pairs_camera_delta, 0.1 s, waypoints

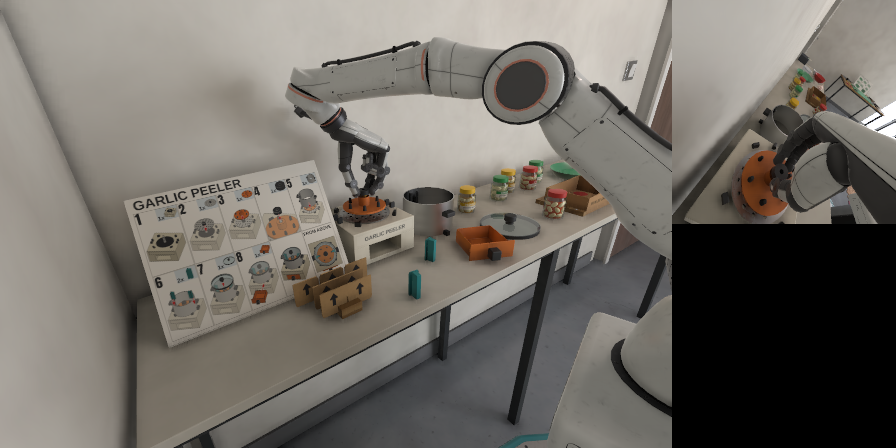R 72 -95 871, 8 90 42, 89 -26 38, 20, tips 21 46 176, 34 86 178, 8 87 178, -15 61 79, -31 59 72. Base. Camera 463, -8 -90 -42

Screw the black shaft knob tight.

position x=+0 y=+0 z=-1 rotation rx=-0.2 ry=-0.1 rz=-0.1 grip=-1 thumb thumb_x=+0 thumb_y=-1 thumb_z=+0 index index_x=+0 index_y=+1 index_z=+0 middle middle_x=+0 middle_y=+1 middle_z=+0 ring ring_x=+0 ring_y=+0 ring_z=+0 little little_x=+1 little_y=+0 little_z=+0 | base forward=+0 left=+0 turn_left=+0.0
